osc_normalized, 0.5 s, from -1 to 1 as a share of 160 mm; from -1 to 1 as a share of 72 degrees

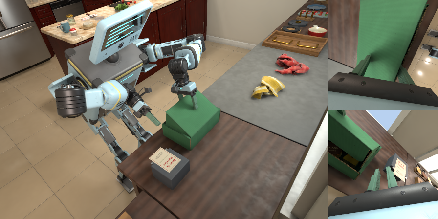R 486 -71 131, 87 3 -49, 41 -59 69, 19. L 526 120 127, 27 -1 -96, -96 1 -27, 69. Base. Camera 1038 -546 803, -56 53 -64, 75 66 -10

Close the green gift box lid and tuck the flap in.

[0.246, -0.550, -0.138, -0.371, 0.071, 0.221, 0.39, -0.208, 0.002, -0.114, 0.002, 0.160, 0.002, -0.45, 0.000, 0.000, 0.000]
